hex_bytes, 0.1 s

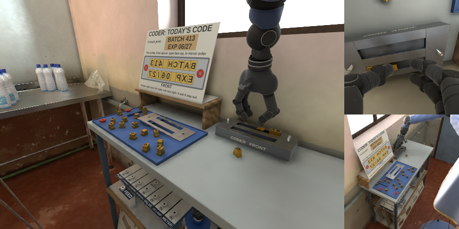R 276 225 546, 17 95 25, -55 -12 83, 29, tips 0 -26 177, 15 25 178, -15 25 178. Base. Camera 320, -1 36 93, 100 2 0

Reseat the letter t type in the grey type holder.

7BE81C83F80A7C281DCFA800800800800800800800800800800800800
